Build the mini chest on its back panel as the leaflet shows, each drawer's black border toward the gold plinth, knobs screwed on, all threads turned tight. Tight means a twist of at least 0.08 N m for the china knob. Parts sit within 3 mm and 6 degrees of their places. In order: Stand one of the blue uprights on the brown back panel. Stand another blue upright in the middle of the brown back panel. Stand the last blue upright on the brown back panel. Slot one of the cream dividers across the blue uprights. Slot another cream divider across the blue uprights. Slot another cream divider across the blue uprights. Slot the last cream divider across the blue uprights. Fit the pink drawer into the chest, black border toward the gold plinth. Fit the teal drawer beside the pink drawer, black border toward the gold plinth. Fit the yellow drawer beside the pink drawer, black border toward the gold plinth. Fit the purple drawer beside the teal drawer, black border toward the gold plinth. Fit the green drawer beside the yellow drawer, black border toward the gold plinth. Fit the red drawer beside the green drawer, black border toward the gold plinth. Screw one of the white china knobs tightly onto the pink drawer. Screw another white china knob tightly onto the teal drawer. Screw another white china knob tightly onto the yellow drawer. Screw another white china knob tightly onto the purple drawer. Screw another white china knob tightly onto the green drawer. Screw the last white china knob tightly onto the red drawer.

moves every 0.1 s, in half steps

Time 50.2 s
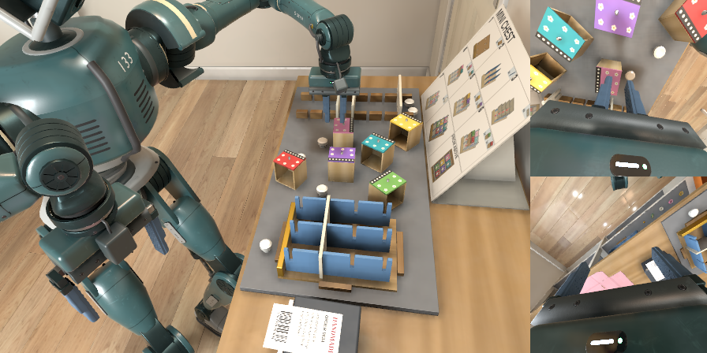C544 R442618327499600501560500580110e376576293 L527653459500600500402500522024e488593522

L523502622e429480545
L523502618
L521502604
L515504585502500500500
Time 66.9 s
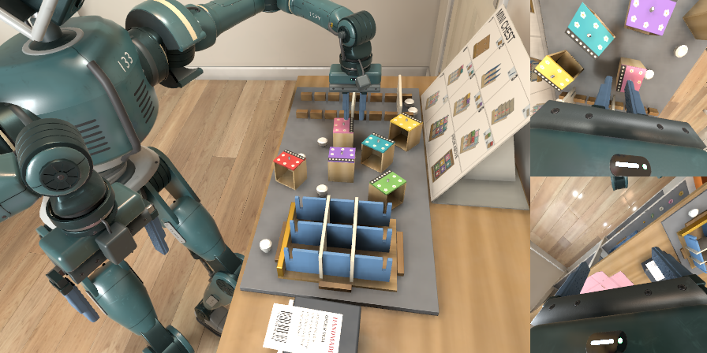C544 R442618327499600500560500580110e376576293 L538653460500600500402500521024e494595517

L520502623
L519502621502500500500
L517502607
L513502583e468494520
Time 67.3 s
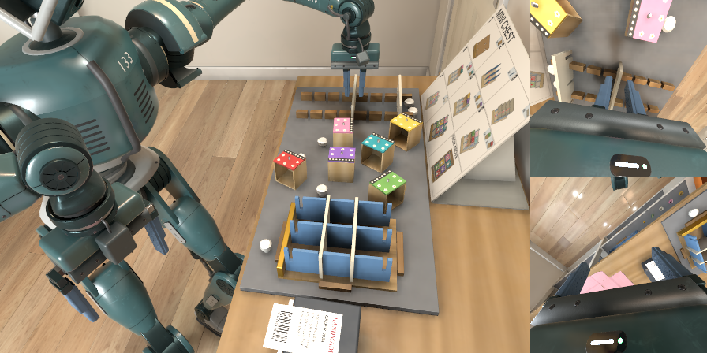C544 R442618327499600500560500580110e376576293 L542654484500600501402500521024e482589526

L507502554e481498510
L505502526
hold
hold
hold
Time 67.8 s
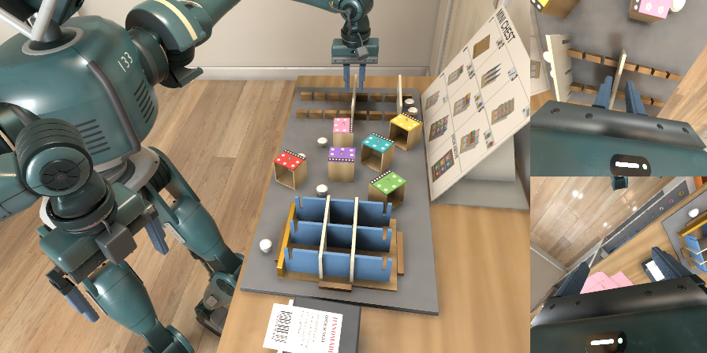C544 R442618327499600500560500580110e376576293 L543654490500600501402500521024e480589527

hold
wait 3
L500508502
L500518502
L500536502
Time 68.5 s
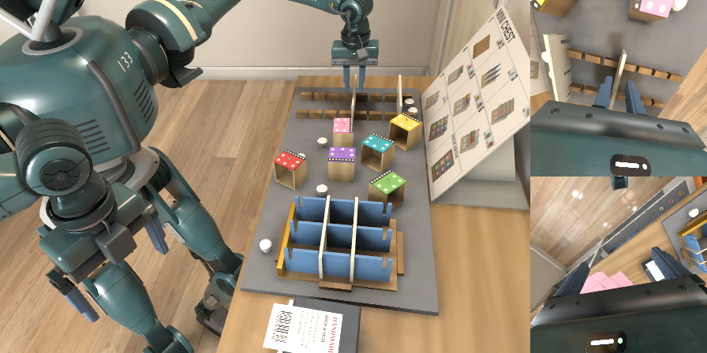C544 R442618327499600500560500580110e376576293 L543656490500600501402500521024e480589527

L500548500
L500540500
L500524500
L500510500
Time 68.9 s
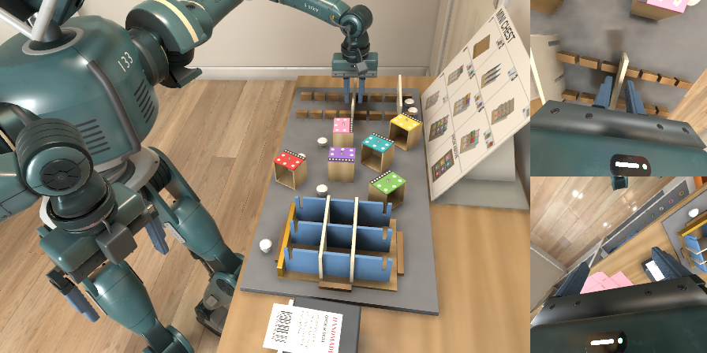C544 R442618327499600500560500580110e376576293 L543664490500600501402500521024e481589526

L500504500
hold
L498500500500500502476
hold
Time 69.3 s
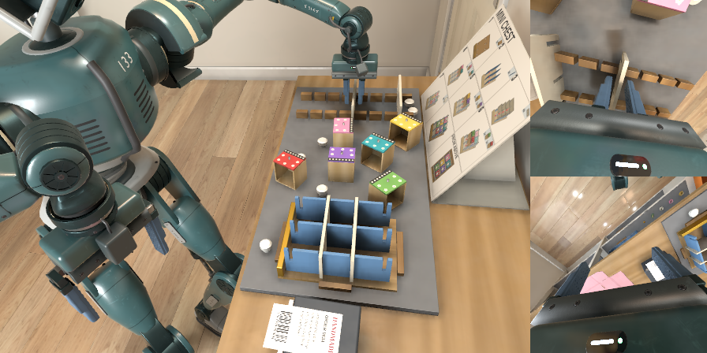C544 R442618327499600500560500580110e376576293 L543664490499600501402499521022e482589526

hold
hold
hold
hold
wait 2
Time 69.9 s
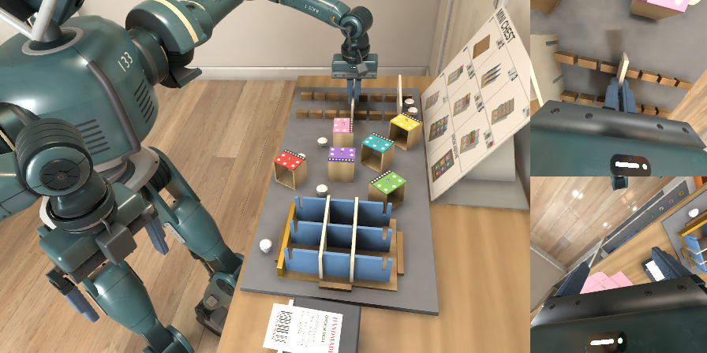C544 R442618327499600500560500580110e376576293 L543664490499600501402499521005e482589526

L500490500
L500474500
L500444500
L500416500
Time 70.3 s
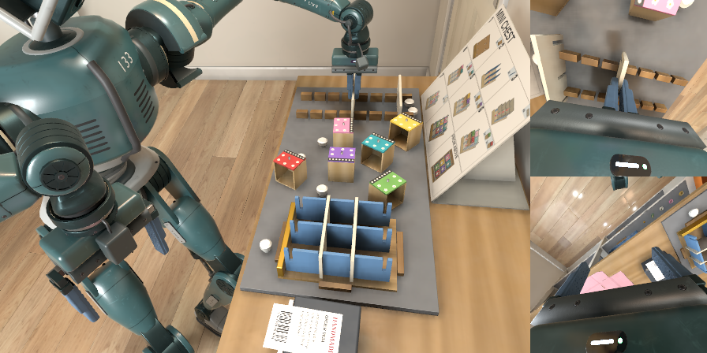C544 R442618327499600500560500580110e376576293 L543660490499600501402499521005e481589527

L500408500
L500418498500502500500
L494448487
L488476471
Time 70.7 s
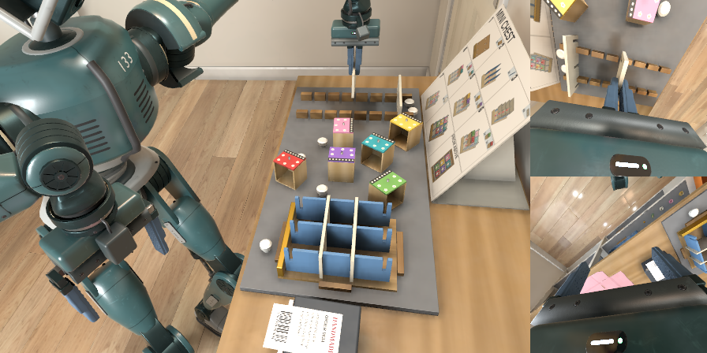C544 R442618327499600500560500580110e376576293 L542641489500600501402499522005e479588527

L476492439
L464498410
L456500393
L455500385
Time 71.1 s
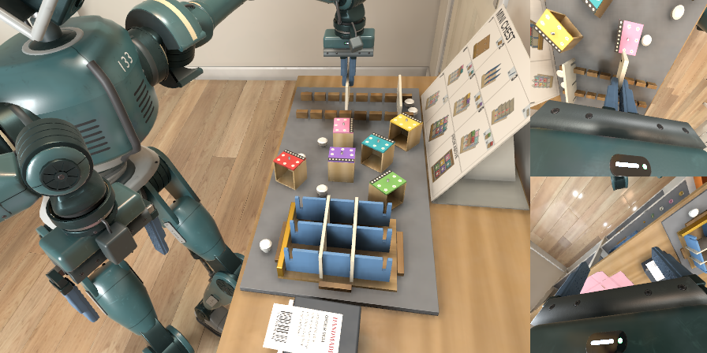C544 R442618327499600500560500580110e376576293 L535640471500600502402500522005e485590524

L453500383
L453500381
L453500381e571526437
L453500383e571522423
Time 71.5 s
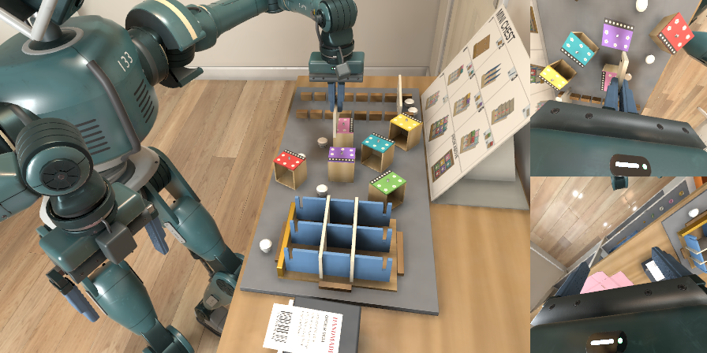C544 R442618327499600500560500580110e376576293 L525641445500600502402500522005e499596513

L453498383
L451498383500498502500
L451500381
L453500383
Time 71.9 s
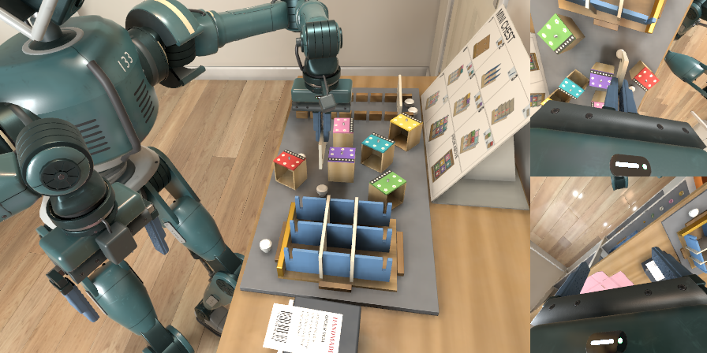C544 R442618327499600500560500580110e376576293 L515640419499600502402499521005e513601491

L453500383
L453500381e529492377
L453502383e517482377
L455504387e505492380
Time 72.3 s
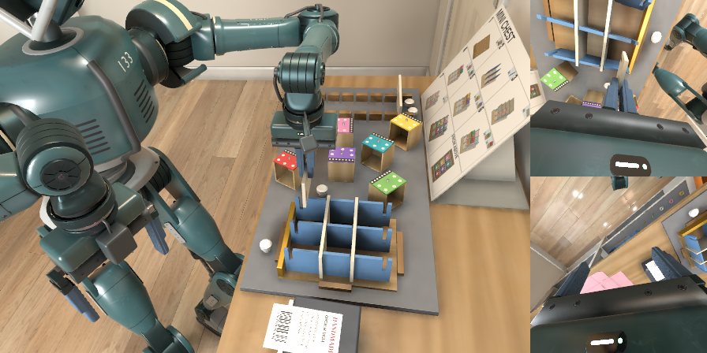C544 R442618327499600500560500580110e376575293 L505641393499600502402499521005e519601464

L459508398e497498394
L467512417
L479510448
L491510475
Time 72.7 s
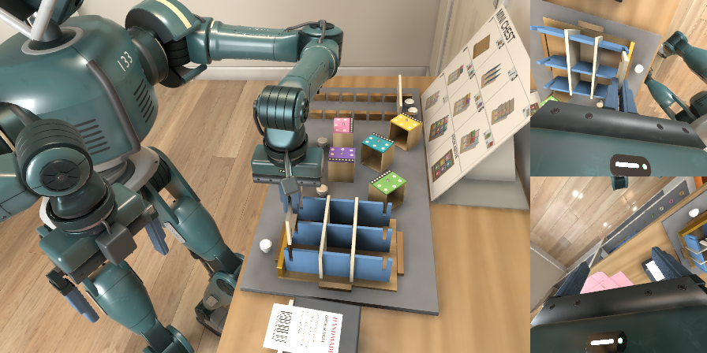C544 R442618326499600500560500580110e376576293 L498643376499600502402499521005e518601445

L499510492
L500510498
L500506500
L500502500
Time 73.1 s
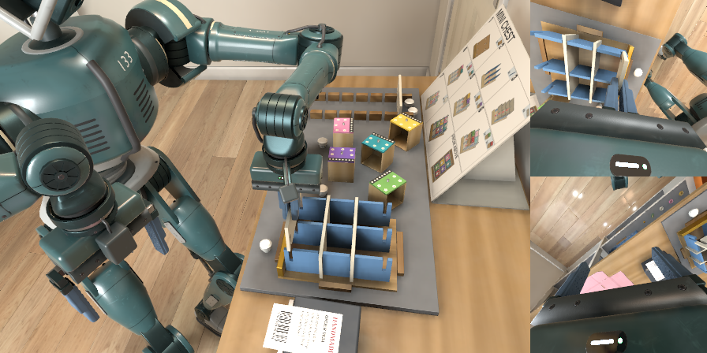C544 R442618327499600500560500580110e376576293 L498645374499600501402499521005e518602444

hold
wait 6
L500504500
L500508500
L500510500
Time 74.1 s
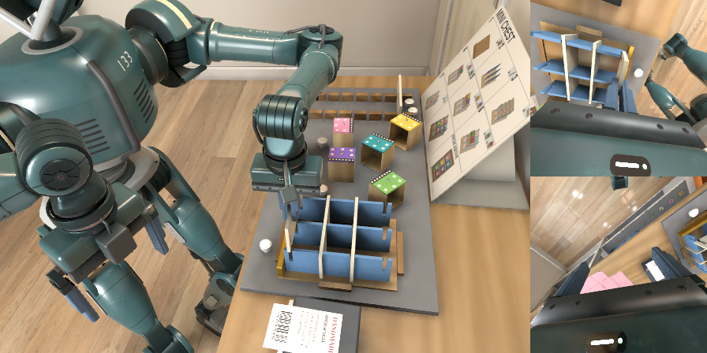C544 R442618327499600500560500580110e376576293 L498646374499600501402499521005e518602444

L502512498
L500522500
L500534500
L500536500
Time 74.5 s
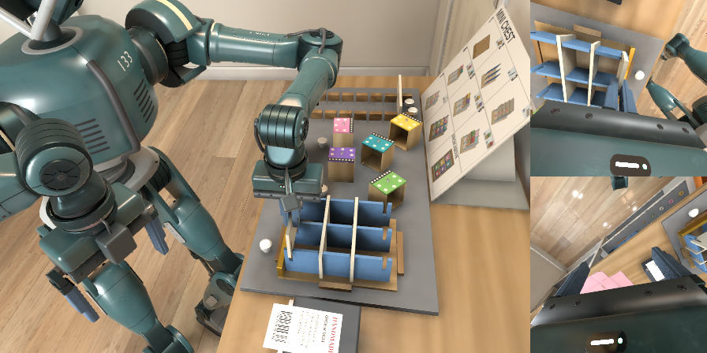C544 R442618327499600500560500580110e376576293 L498649374499600501402499521005e518605444

L500530500
L500522500
L500516500
L500510500
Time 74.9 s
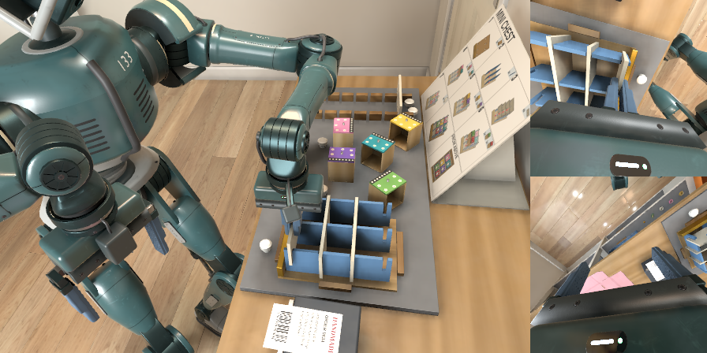C544 R442618327499600500560500580110e376576293 L498655374499600501402499521005e517607445

L500506500
hold
hold
hold
L500506500
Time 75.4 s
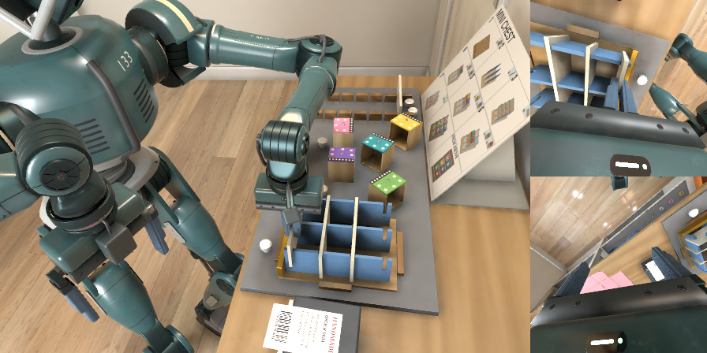C544 R442618327499600500560500580110e376576293 L498657374499600501402499521005e517608445

L500512500
L502524500
L502532500
L502528500
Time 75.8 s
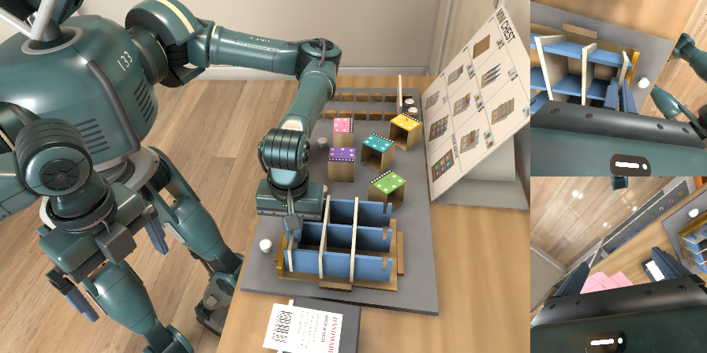C544 R442618327499600500560500580110e376576293 L498661374499600501402499521005e517610445

L502518500500500498519
hold
hold
hold
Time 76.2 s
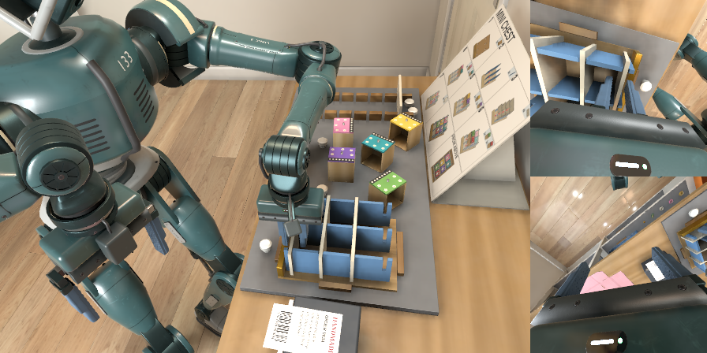C544 R442618327499600500560500580110e376576293 L498664374500600501402500521024e517611445

hold
hold
L498488500
L498474500
L500456500
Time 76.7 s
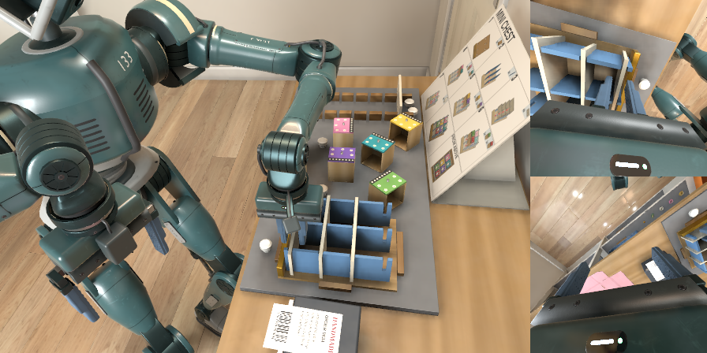C544 R442618327499600500560500580110e376576293 L498661374500600501402500521024e517610445

L502444502
L508456513
L518480528
L537494552
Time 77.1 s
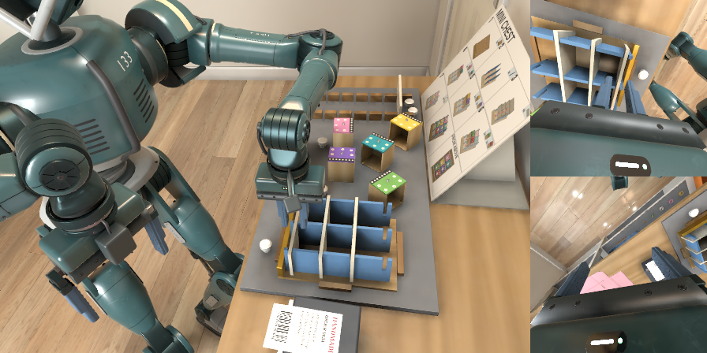C544 R442618327499600500560500580110e376576293 L500652377500600501402500521024e518606448

L554500574
L564502591
L567502598
L569502600
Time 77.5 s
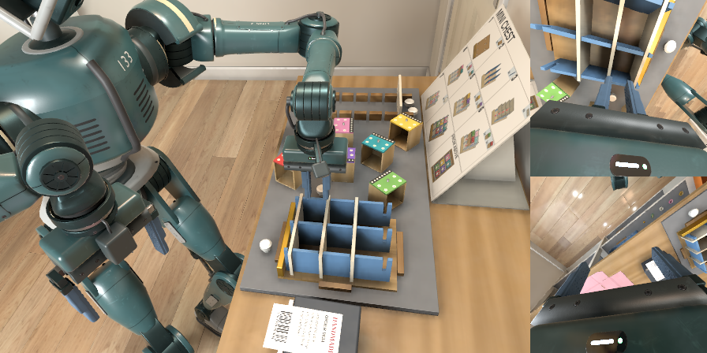C544 R442618327499600500560500580110e376576293 L512652396500600501402500521024e519604469

L571502600
L571502600
L569502600
L569502600
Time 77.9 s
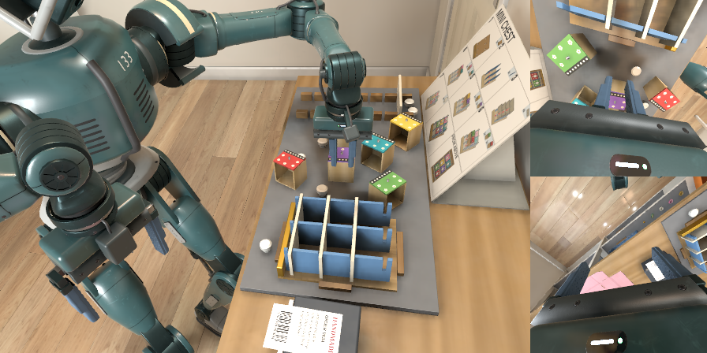C544 R442618327499600500560500580110e376576293 L526653415500600501402500521024e513602490

L571502600
L571502600
L569504600
L569504600
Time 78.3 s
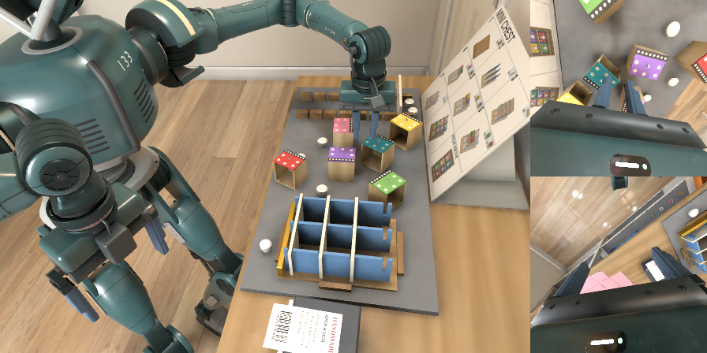C544 R442618327499600500560500580110e376576293 L543653440500600501402499521024e506600504

L571502600500500498500
L571502600
L569502600
L569502600
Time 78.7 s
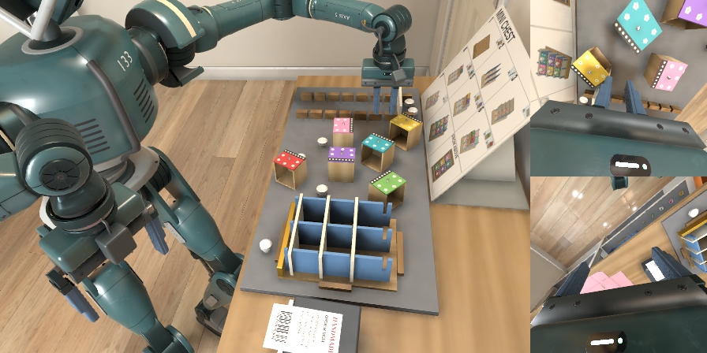C544 R442618327499600500560500580110e376576293 L558653462500600501402500521024e501598510

L569502598
L559502583
L546502565
L529502539
